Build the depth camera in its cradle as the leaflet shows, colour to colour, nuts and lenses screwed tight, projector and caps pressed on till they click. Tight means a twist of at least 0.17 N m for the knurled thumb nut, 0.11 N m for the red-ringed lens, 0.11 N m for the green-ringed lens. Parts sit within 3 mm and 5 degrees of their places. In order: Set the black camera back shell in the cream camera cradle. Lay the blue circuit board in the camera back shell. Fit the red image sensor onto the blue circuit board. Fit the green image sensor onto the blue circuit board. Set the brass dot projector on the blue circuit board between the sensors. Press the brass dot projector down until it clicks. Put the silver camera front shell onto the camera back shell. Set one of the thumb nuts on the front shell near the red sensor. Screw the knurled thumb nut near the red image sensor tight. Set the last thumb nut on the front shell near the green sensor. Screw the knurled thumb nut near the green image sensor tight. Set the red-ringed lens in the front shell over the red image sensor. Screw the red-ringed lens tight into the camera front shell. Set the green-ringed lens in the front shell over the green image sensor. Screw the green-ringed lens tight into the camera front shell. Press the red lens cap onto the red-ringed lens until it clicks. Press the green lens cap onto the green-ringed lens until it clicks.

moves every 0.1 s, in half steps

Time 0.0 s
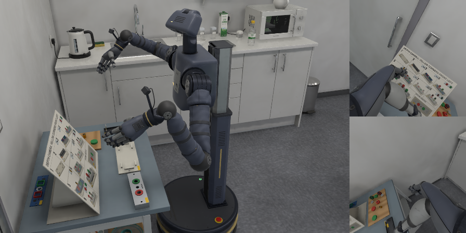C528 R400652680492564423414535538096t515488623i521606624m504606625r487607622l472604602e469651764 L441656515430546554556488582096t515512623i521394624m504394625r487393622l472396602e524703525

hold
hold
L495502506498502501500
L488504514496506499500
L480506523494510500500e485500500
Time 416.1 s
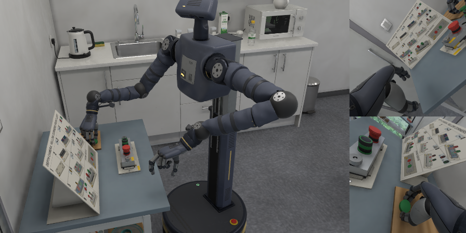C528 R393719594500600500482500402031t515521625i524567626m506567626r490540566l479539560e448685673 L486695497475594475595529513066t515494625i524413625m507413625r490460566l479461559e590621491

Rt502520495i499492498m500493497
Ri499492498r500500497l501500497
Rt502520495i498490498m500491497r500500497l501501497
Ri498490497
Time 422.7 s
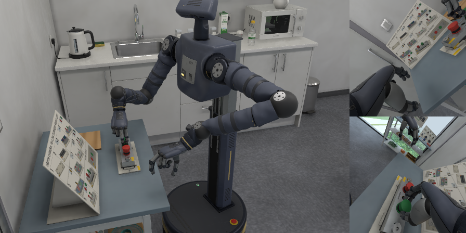C528 R437704572499600499513499401027t515523625i524564625m507566625r490543556l478542551e455690662 L486694497475593475595529513066t515494625i524413625m507413625r490460566l479461559e590621491

R498524501
R498526501
hold
hold
hold
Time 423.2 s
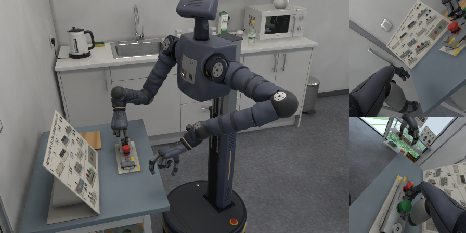C528 R437704572499600499513499401027t515523625i524564625m506566624r490543556l478542551e455690663 L486694497475593475595529513066t515494625i524413625m507413625r490460566l479461559e590621491

R498514501
R498506501
R498500501
R498494501
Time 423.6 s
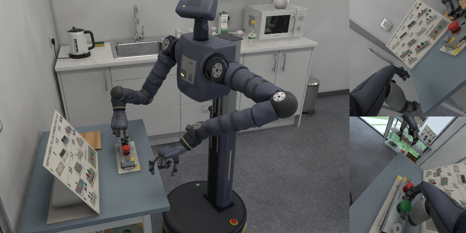C528 R437704572500600500513500401027t515523625i524564625m507566625r490543556l478542551e455690662 L486695497475594475595529513066t515494625i524413625m507413625r490460566l479461559e590621491

hold
R498496501t503532488i497485495m499485494
Rt503534488i497484495m499484494
Rt503535487m499483493
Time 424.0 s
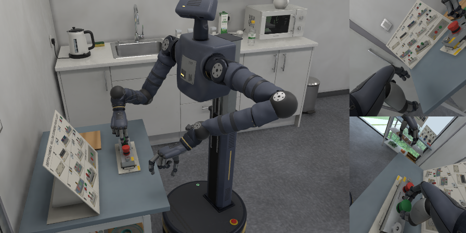C528 R437703572500600500513500401027t515524625i524565625m506567625r490543556l478542551e455690662 L486695497475594475595529513066t515494625i524413625m507413625r490460566l479461559e590621491

Rt502527492i498487496m500487495
R500500500t501509498i499496498m500495498
R500504500t500499500i500501500m500501500
Rt500498500i500502500m500502500
Rt500498500i500503500m500503500
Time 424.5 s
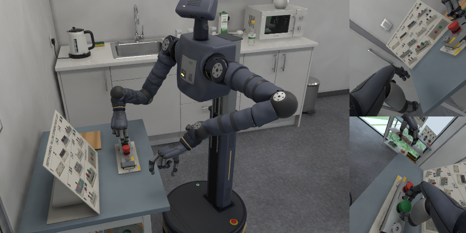C528 R437704572500600499514500401031t515521625i524566625m506568625r490543556l478542551e455690662 L486694497475593475595529513066t515494625i524413625m507413625r490460566l479461559e590621491

Rt500497500i500504500m500504500
Rt500494499i499509500m500507500r500498504l500498504
R500500500t500497499i499507500r500499503l500499503
Rt500499500m500503500r500498507l501498506
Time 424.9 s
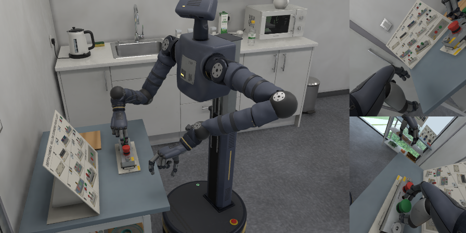C528 R437704572500600500513500401043t515517624i524574625m506575625r490542559l478540553e455690662 L486695497475594475595529513066t515494625i524413625m507413625r490460566l479461559e590621491

Rt500501500i500501500r500500504
Rt500501500r500500504l500500503
R499488502t500501500r500500502l500500502
R497468509497504503500r500500502l500500502
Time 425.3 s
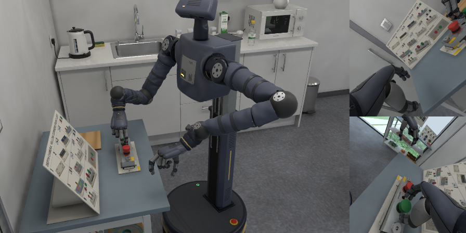C528 R437703572500600500513500401043t515518624i524575625m506575625r490541564l478540558e454690662 L486695497475594475595529513066t515494625i524413625m507413625r490460566l479461559e590621491

R487464533484512511500
R474478566469522522500r500499501
R464490594466530527500r500499501
R460494604473534523500
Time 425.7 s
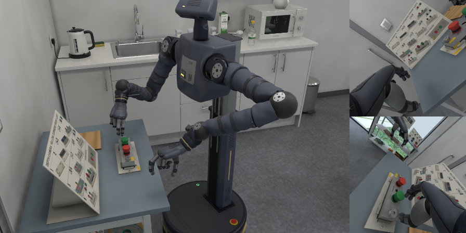C528 R431697584485597483500483401042t515518624i524575625m506575625r490540565l478539559e462692679 L486695496475594475595529513066t515494625i524413625m507413625r490460566l479461559e590621491

R457494601484534515500e583508588
R454496595490534509500e588514549
R454496595495534506500e581512528
R454496597499536502500e564504527
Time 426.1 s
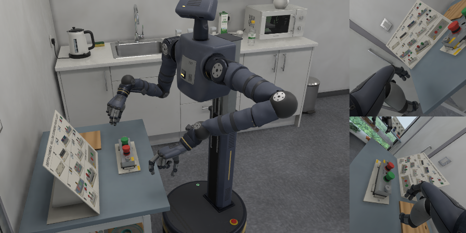C528 R421696604473594479477473406042t515518624i524575625m506575625r490540566l478539559e480694693 L486695496475594475595529513066t515494625i524413625m507413625r490460566l479461559e590621491

R453494600500536500500e557508508
R452496598500536500500e547506503
R454498595500534500500
R454498591500534500500e530504497
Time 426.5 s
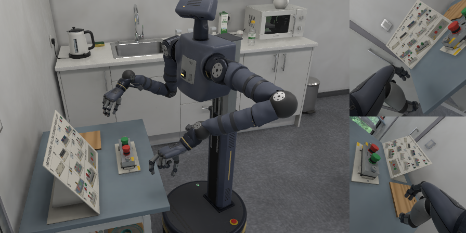C528 R411695626468594486454472416042t515518624i524575625m506575625r490540566l478539559e490694696 L486695497475594475595529513066t515494625i524413625m507413625r490460566l479461559e590621491

R462500581500530500500e529512479
R472502561501522502500e522508483
R482502537501514502500
R493500517
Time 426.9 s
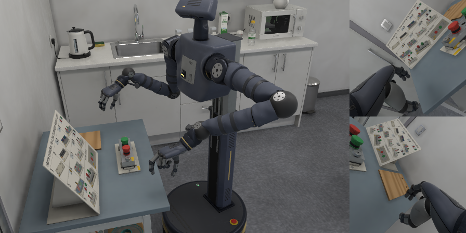C528 R404695639465593491441471425042t515518624i524575625m506575625r490540566l478539559e494696693 L486695497475594475595529513066t515494625i524413625m507413625r490460566l479461559e590621491

hold
R500500500
hold
hold
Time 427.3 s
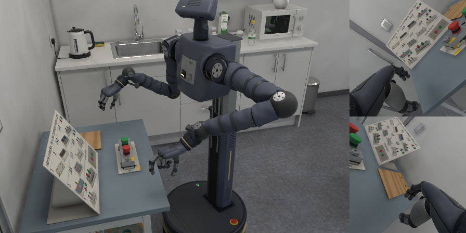C528 R404695640465593492441471425042t515518624i524575625m506575625r490540566l478539559e494696693 L486695497475594475595529513066t515494625i524413625m507413625r490460566l479461559e590621491

hold
hold
hold
hold
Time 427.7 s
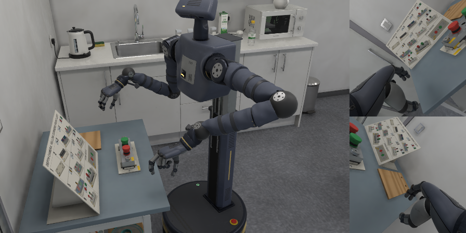C528 R404695640465593492441471425042t515518624i524575625m506575625r490540566l478539559e494696693 L486695497475594475595529513066t515494625i524413625m507413625r490460566l479461559e590621491

done
